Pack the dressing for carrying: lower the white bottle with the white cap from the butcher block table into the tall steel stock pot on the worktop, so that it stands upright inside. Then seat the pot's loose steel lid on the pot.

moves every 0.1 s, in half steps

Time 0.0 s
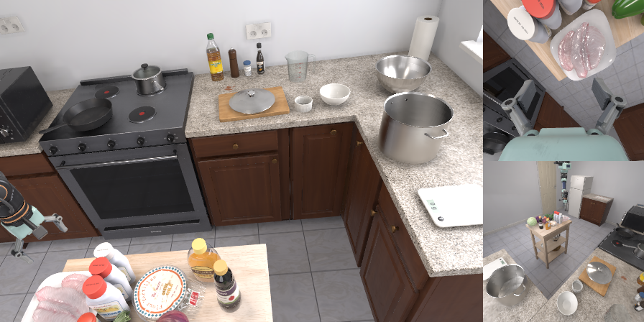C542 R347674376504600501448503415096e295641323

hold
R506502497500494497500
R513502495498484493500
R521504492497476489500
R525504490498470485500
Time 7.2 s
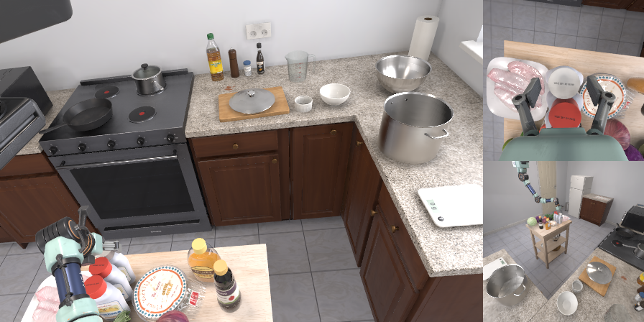C542 R376695381493591541599500517080e416647290

R500506503
hold
hold
R500500500500500500460
R500500500500500500460
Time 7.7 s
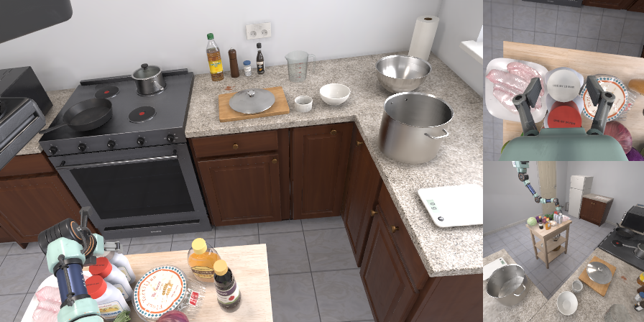C542 R376696382493591542599500517077e417647290

R500500500500500500460
R500500500500500500460
R500500500500500500460
R500500500500500500490
R500496500500500500490
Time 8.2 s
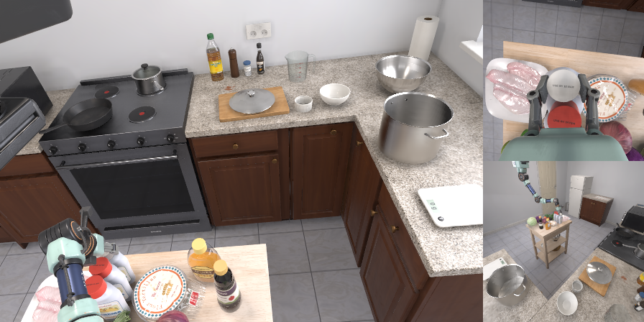C542 R376696382493591542599500517050e417648290

R500482503500500500490
R499462507
R496434513
R496412513
R496398513500502500500
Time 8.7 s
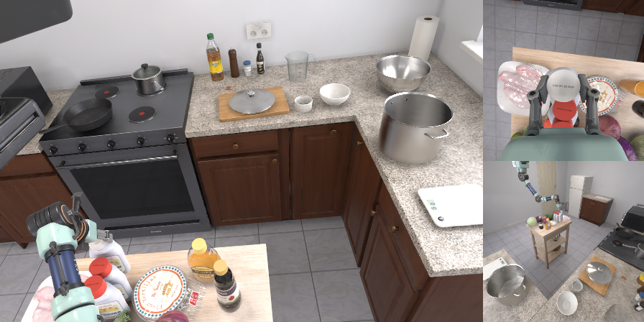C542 R376680384493590542599500517050e415645293

R498396511500504500500
R499394510501504499500
R502394507501506499500
R510396512500506500500
R519402523500508500500
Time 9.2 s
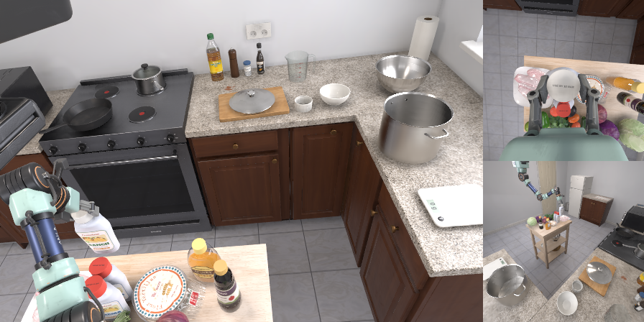C542 R377653386495590542599500512050e411638301

R533418535500518500500
R546434545500528500500
R555456553500532500500
R559466557501532499500
R553478549503528500500
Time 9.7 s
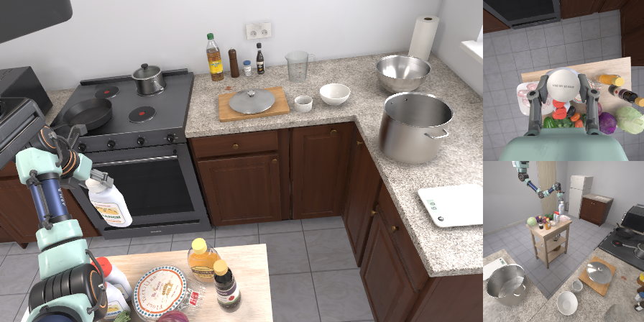C542 R391640399506591542599500487050e412626312

R546484542503522500500
R525492523500512500500
R510494509
R500498500
hold
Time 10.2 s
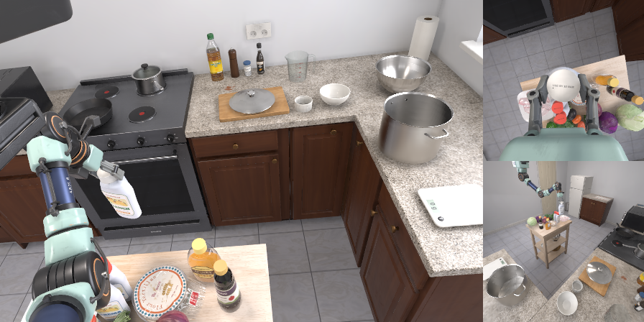C542 R396639403509590542598500479050e414622316

hold
hold
B501501499
B503503496
B507506492
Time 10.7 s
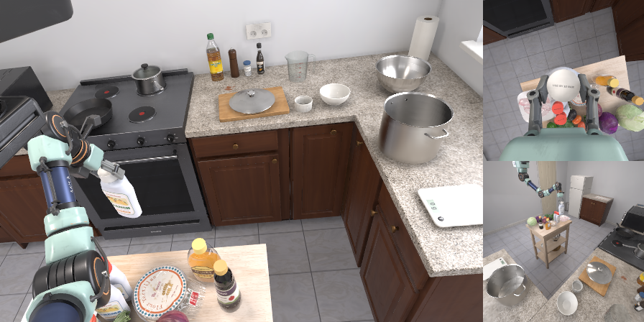C542 R396639405509590542598500479050e414622317

B510509488
B514512484
B518515480
B522518476
B525521472
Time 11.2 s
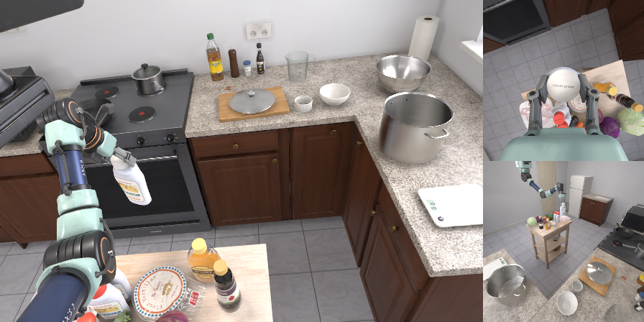C542 R402639418512590541596500472050e413622328

B528524468
B531526465
B534528461
B538531457
B541534454
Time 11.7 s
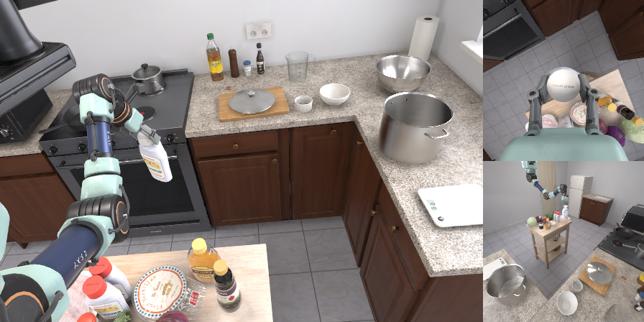C542 R416639443518590539591500458050e414622350

B543536452
B546537449
B548538447
B551541443
B553543441
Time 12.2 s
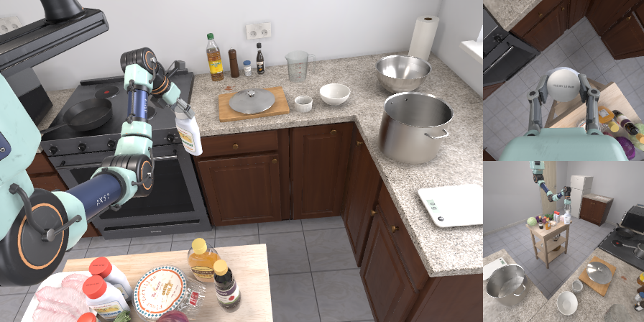C542 R440639473525590534581500441051e420622382

B555544439
B557544438
B557544438
B558546435
B558546435
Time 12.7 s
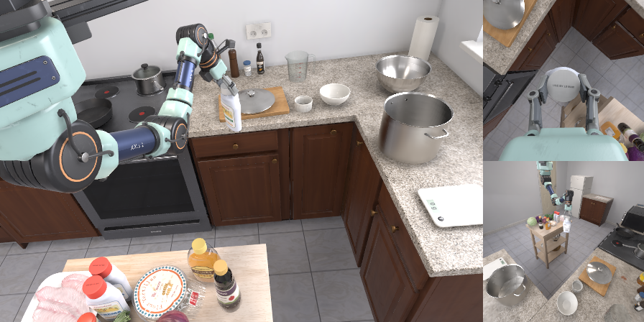C542 R477639502532590528565500424051e436622418

B559546435
B560547434
B561548433
B561548433
B559547435
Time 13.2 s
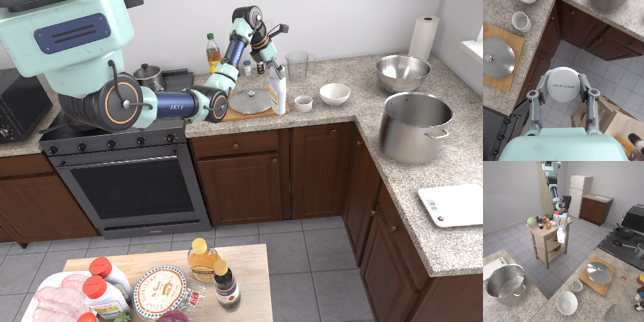C542 R521639522538590519544500410051e461622451

B559546435
B558545436
B556544438
B555544438
B552542442
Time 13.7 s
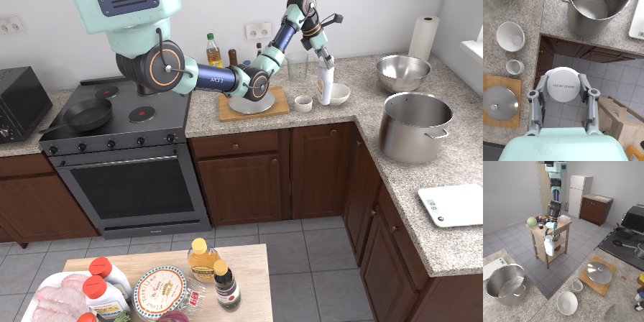C542 R566639530541591509522500402051e491622475

B552541443
B549539446
B547537448
B545537449
B541534454
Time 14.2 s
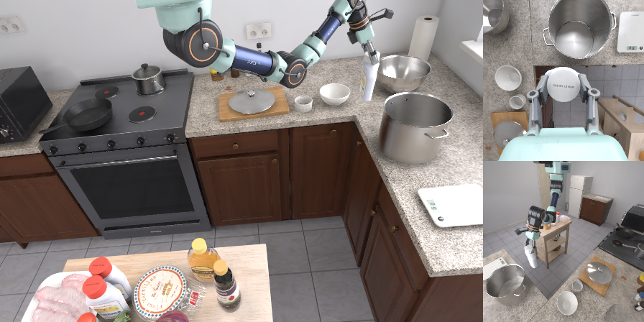C542 R606639529543590501502500400051e522622490

B538532457
B536530459
B533527463
B530524467
B526521471
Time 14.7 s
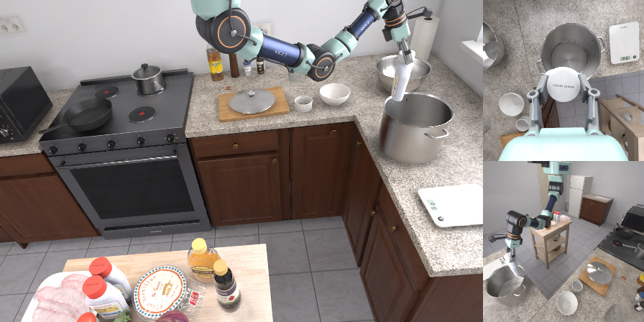C542 R633639524542590495488500401051e546622497

B523519474
B518516478
B515514482
B512511486
B509507491
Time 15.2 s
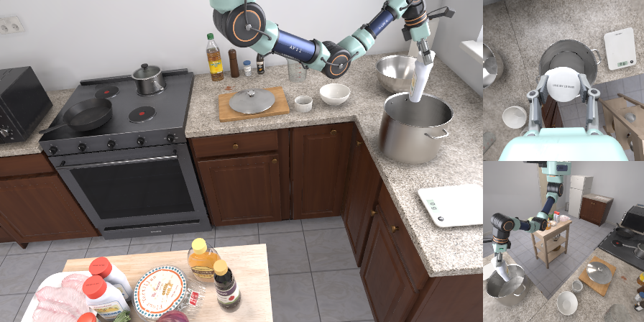C542 R646639519542590492481500402051e559622499

B505504495
hold
hold
hold
hold
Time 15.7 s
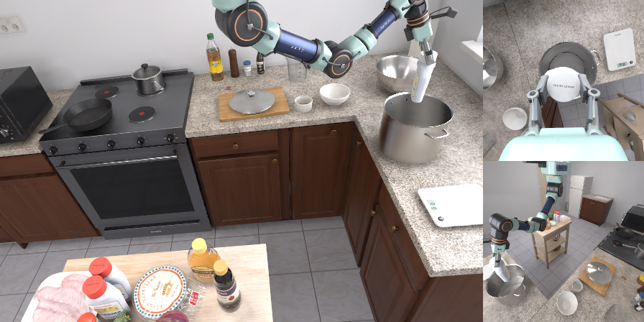C542 R647639519542590492481500402051e560622500

R503524494
R505554486
R503578481
R505590483
R504596487
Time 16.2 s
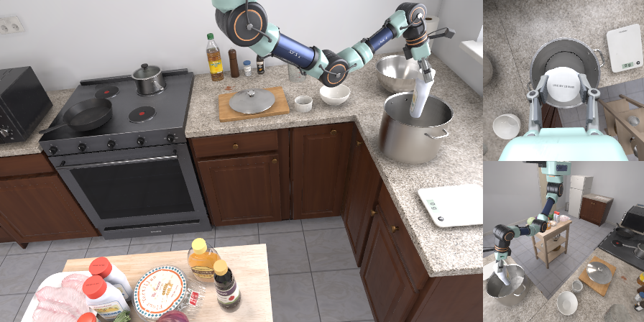C542 R649657516542590492481500402051e557628496

R501600493
R500598497
R500594500
R499590501
R499582501
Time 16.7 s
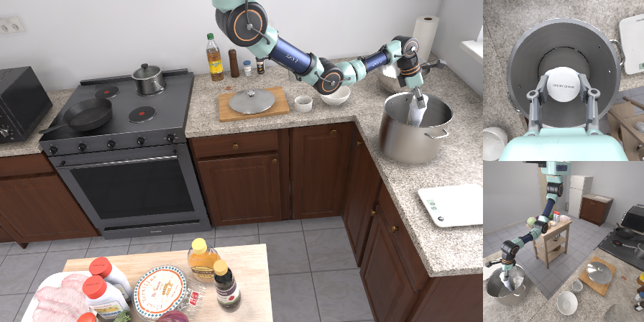C542 R649683515542590491481500402051e553633494

R499568501
R499552501
R499540501
R500524500
R500510500
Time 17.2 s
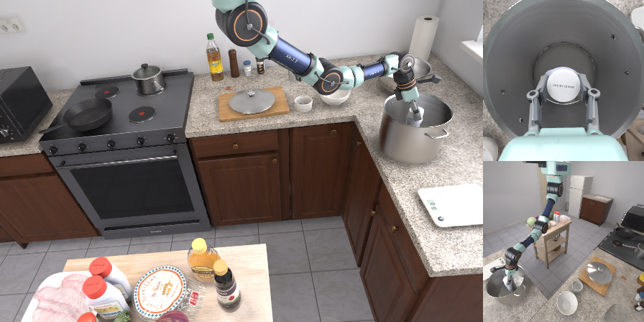C542 R649694515542590492481500402051e553634494

R500502500
hold
hold
R500502500500500500529
hold
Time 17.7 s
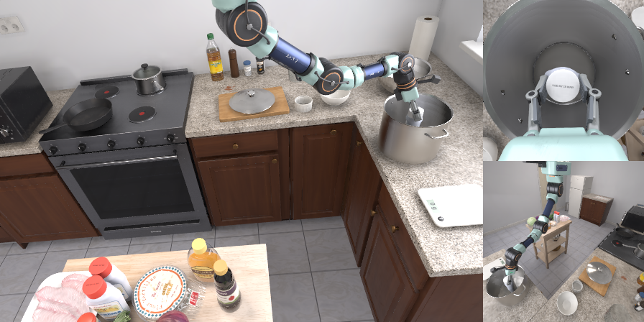C542 R649695515542590492481500402057e553634494

hold
hold
hold
hold
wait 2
R500468500
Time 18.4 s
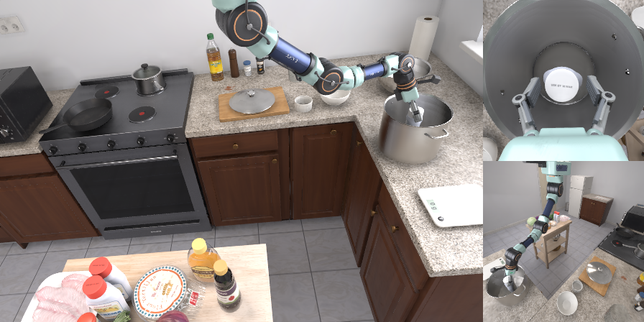C542 R649694515542590492481500402080e553634494

R499434501
R492410509
R480410519500498500500
R458430543500488500500
R436462561500478503500
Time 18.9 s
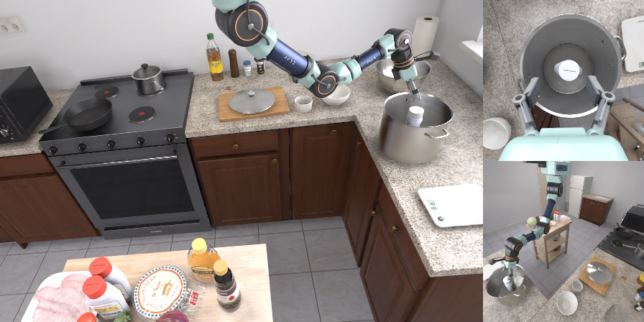C542 R642674521543590494487500401080e549636496

R422486573500474503500
R421496577499474501500
R417502579499476501500
R420502579500476503500
R417500579500474503500
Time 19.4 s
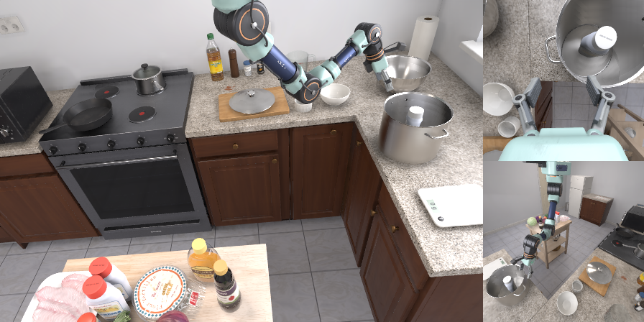C542 R621673542542591504510500400080e537644500

R420500576500476503500
R418502577500476503500
R418502577501476501500
R415504574501476501500
R417504573500478503500
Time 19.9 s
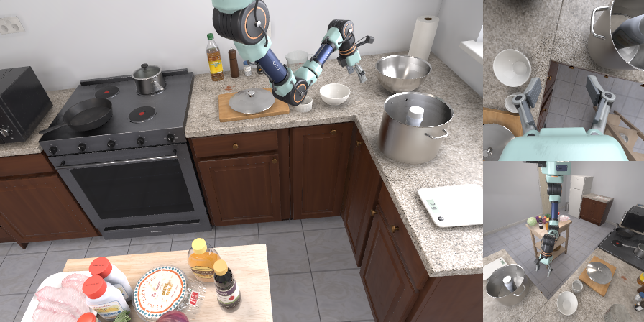C542 R599673562540591513531500405080e526649505

R417504570500478503500
R414504567501476501500
R412506563500476500500
R409506563499476501500
R412508560500476503500
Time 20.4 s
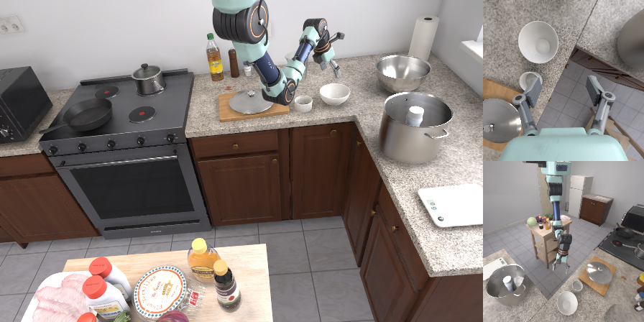C542 R576674580536591520551499414080e517650509

R406508561501476501500
R405510557501478501500
R405510554501478501500
R403512550501480501500
R403514547501480501500
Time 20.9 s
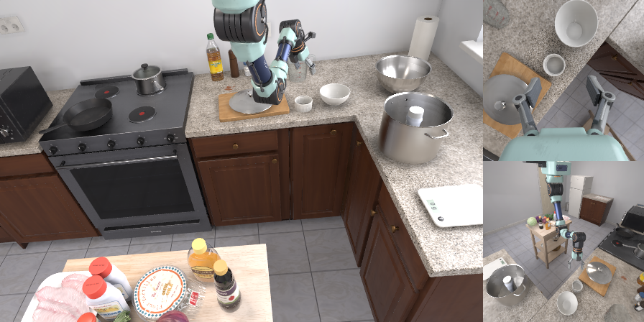C542 R550677594531591527567500425080e507652512

R399514545501478501500
R401514540501478501500
R397516538500480500500
R398518537501480499500
R398518537503480500500
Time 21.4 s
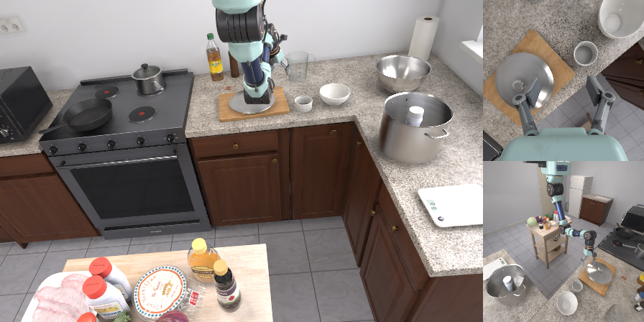C542 R523681605526591533580499439080e498652514

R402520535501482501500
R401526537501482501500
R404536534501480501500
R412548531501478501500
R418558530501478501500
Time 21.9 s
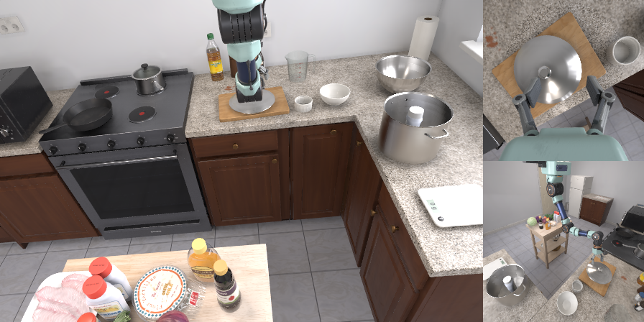C542 R498691615519591538589500455080e490651517

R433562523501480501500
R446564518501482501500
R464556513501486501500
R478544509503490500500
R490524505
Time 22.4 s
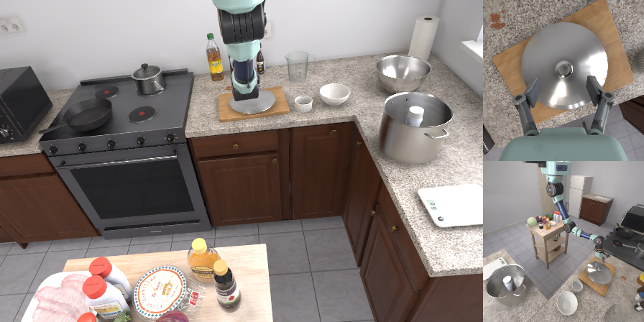C542 R486705619515590541594500467080e486649519

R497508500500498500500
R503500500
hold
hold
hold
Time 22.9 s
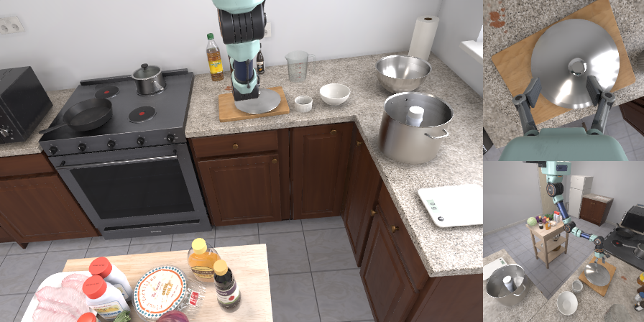C542 R487706619514590541594500467080e486649519

R527510500500500500486
R550522502
R549538509
R528548517501500501500
R518546519
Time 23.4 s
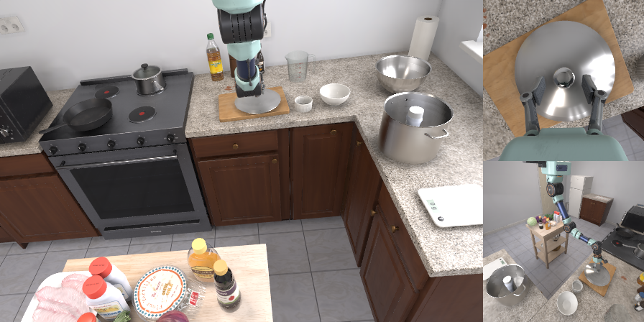C542 R496715621514590541594500467066e489648522

R508534512
R500516508
R500506503
hold
hold
R500500500500500500460
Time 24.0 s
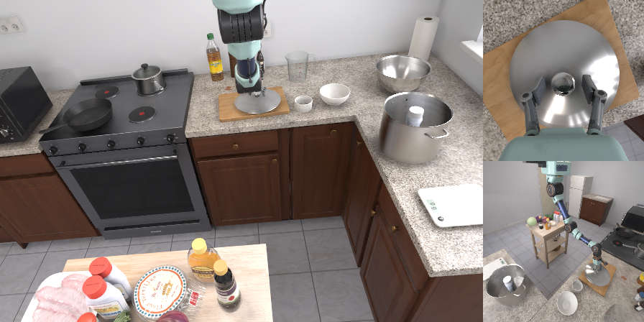C542 R496718623514590541594500467066e490646525

R500500500500500500460
R500500500500500500460
R500500500500500500460
R500500500500500500460
R500500500500500500490
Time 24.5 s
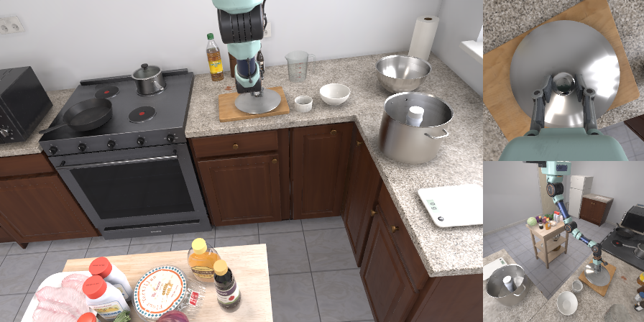C542 R496718623514590541594501467040e490645525

R500496500500500500490
R500480500500500500490
R500458500
R500428503
R501406501
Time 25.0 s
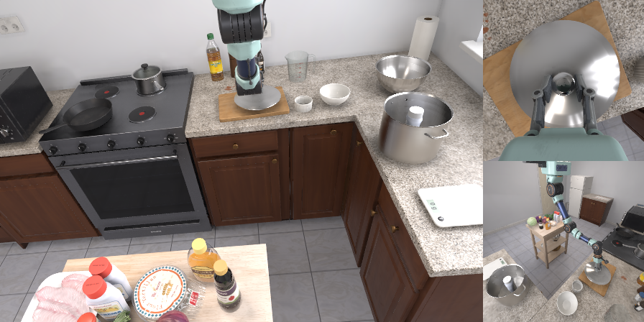C542 R496710622514590541594500467040e490647523

R508392500
R518392495500502500500
R540406485500510500500
R565422476500518500500
R585442467500522500500
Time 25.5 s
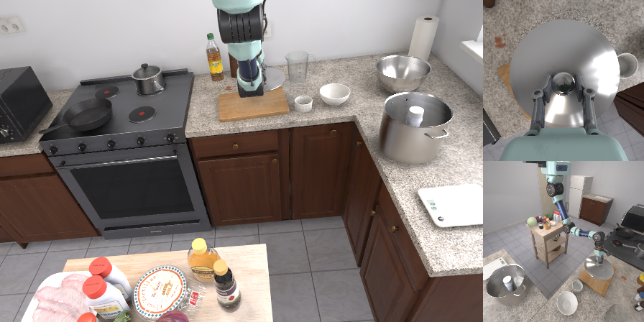C542 R504684619516590540592501461040e492648521

R597456462499524499500
R603470459499526499500
R603476459500526500500
R602480460500526500500
R604480457500526497500
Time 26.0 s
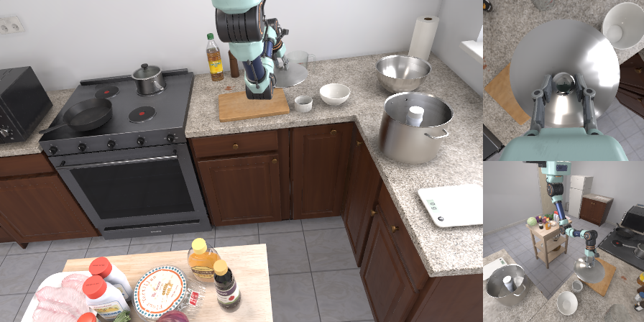C542 R531676608524590535581501441040e501650517

R601480457499528499500
R601480455500530500500
R601480452500530500500
R597482448499530499500
R595484446500530497500
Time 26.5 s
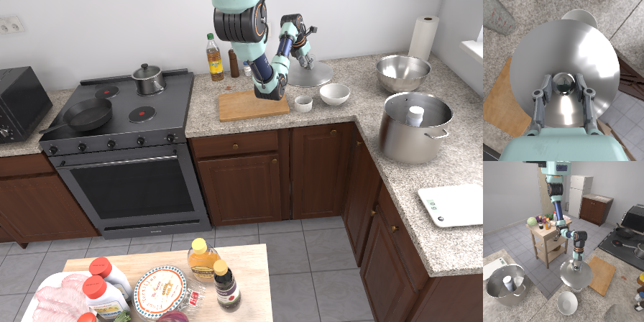C542 R558672595532591527562501422040e510649515

R594486445500528497500
R592486441499526499500
R595486438500526500500
R592490435500526500500
R589490432499526499500
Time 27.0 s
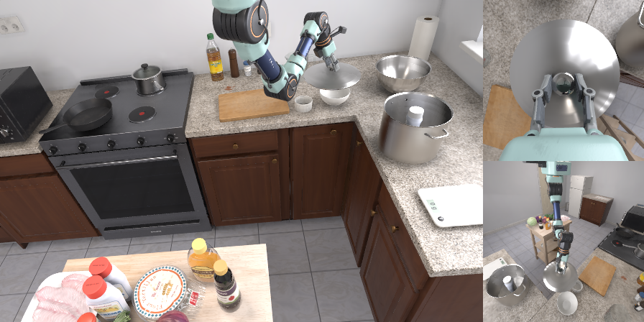C542 R583669578538591518541501409040e520648512

R585490434499526499500
R586490430499526499500
R585492428500524500500
R583494427501524499500
R583494427500524497500
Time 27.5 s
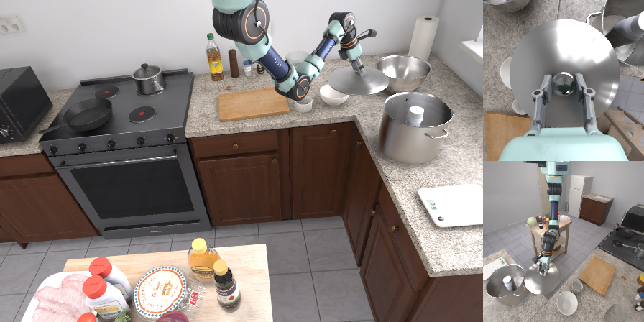C542 R606667559541591509519501402040e530645508

R580496424499522499500
R580496421499522499500
R576496423500522500500
R568496432500520500500
R560496441499516499500
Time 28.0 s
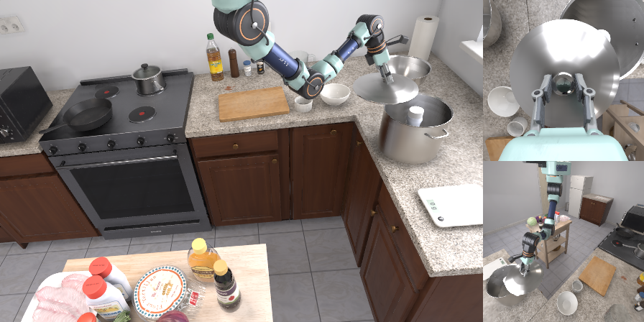C542 R626667539542591500499500400040e540641502

R545498454499514499500
R530498468501510499500
R516498482500506500500
hold
hold
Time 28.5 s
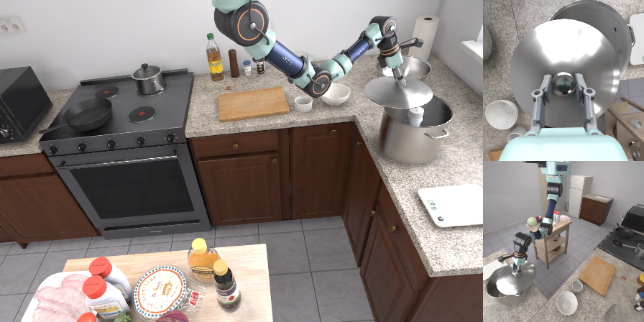C542 R634666531542591496491500400040e545639500

hold
hold
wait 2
R518502484
R537504463
R551506447
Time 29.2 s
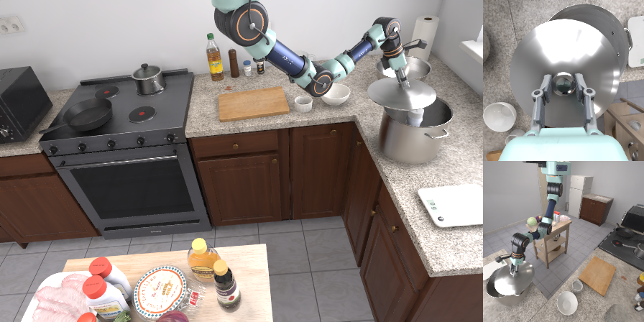C542 R637667528542591496491500400040e547637499

R554510444
R551514447
R542518457
R524522473
R511526488
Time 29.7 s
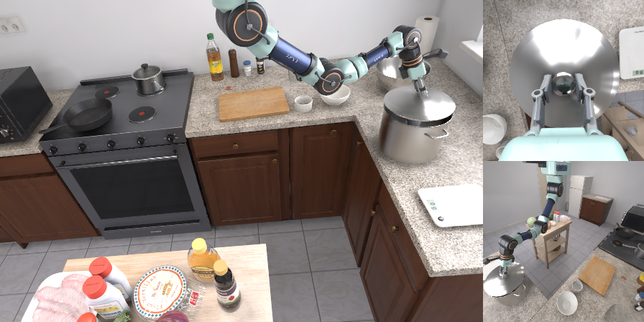C542 R649672516542591496491500400040e553633494

R503530497
R500528500
R500518500
hold
hold
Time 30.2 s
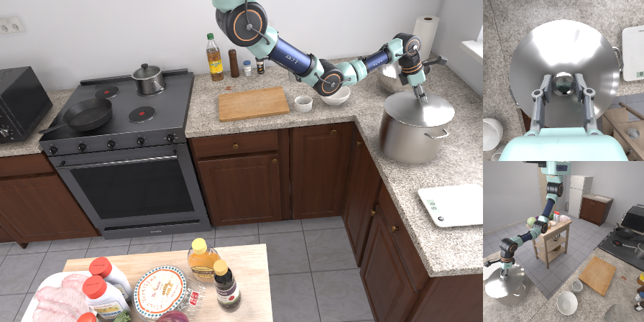C542 R649677515542590496491500400040e553634493

R497504500500500500500
hold
hold
R500502500500500500526
R499496501500500500540
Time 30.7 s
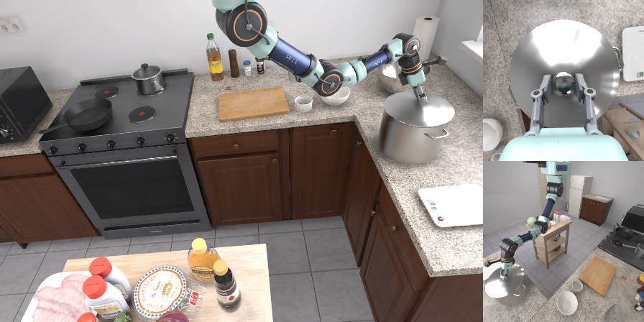C542 R649677515543590496491500400045e552634493

R493474502501500499540
R486450501501500499540
R480432501500500500534
R479424502
R479426502
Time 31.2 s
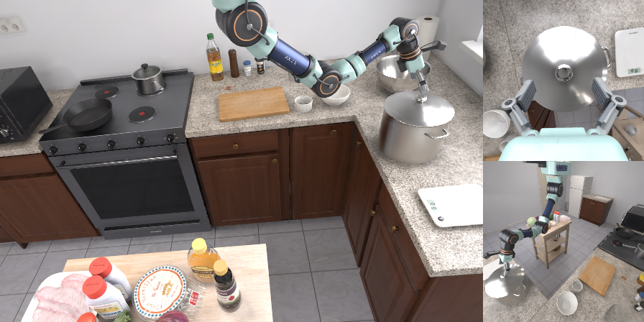C542 R645662516544590497491501400096e551635494

R482434502
R485448502
R490462502
R494480500
hold
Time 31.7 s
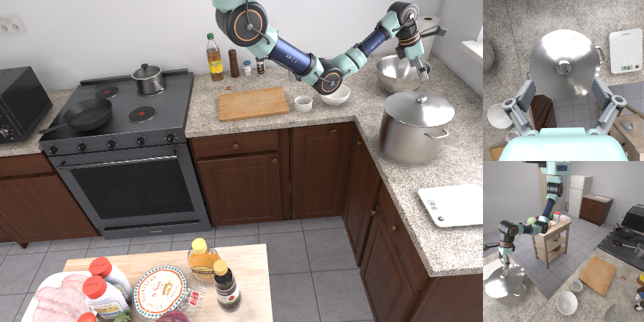C542 R642651516543590497491501400096e552634495

hold
hold
hold
hold
hold
